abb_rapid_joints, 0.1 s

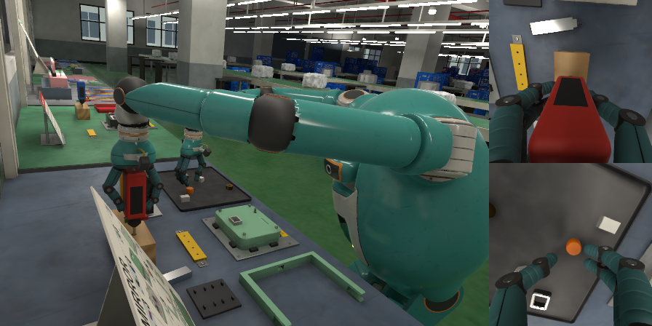R joints 91 60 -73 81 89 -82 -11, 572 -257 54, 1 -1 -100, 63 78 0, 36, tips 0 -27 146, 12 27 147, -12 26 147. L joints 109 39 -80 49 -82 89 63, 646 147 148, 1 0 -100, 87 49 0, 36, tips 0 26 145, 12 -27 147, -12 -27 147. Torso joints 439. Base. Camera 447 816 483, -5 -95 -31, -100 2 9
T_ROB_R: MoveAbsJ [90.6,60.4,-73.5,81.1,88.9,-81.8,-10.6], vmax, fine, tool0;
T_ROB_R: g_MoveTo 36.3;
T_ROB_R: Set_thumb [0.0,-27.0,145.6];
T_ROB_R: Set_index [11.5,26.6,146.9];
T_ROB_R: Set_middle [-11.5,26.3,146.9];
T_ROB_L: MoveAbsJ [109.0,38.6,-79.8,49.4,-82.4,89.3,63.2], vmax, fine, tool0;
T_ROB_L: g_MoveTo 36.4;
T_ROB_L: Set_thumb [0.0,26.5,145.3];
T_ROB_L: Set_index [11.5,-27.0,146.6];
T_ROB_L: Set_middle [-11.5,-27.0,146.6];
Set_torso [439.0];
Set_base [0.0,0.0,0.0];

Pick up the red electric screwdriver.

T_ROB_R: g_MoveTo 36.0;
T_ROB_R: Set_thumb [0.0,-26.8,145.8];
T_ROB_R: Set_index [11.5,26.5,147.0];
T_ROB_R: Set_middle [-11.5,26.2,147.0];
T_ROB_L: MoveAbsJ [109.0,38.6,-79.8,49.5,-82.4,89.3,63.3], vmax, fine, tool0;
T_ROB_L: g_MoveTo 20.8;
T_ROB_L: Set_thumb [0.0,-1.6,133.7];
T_ROB_L: Set_index [11.5,-6.6,139.6];
T_ROB_L: Set_middle [-11.5,-6.2,139.7];
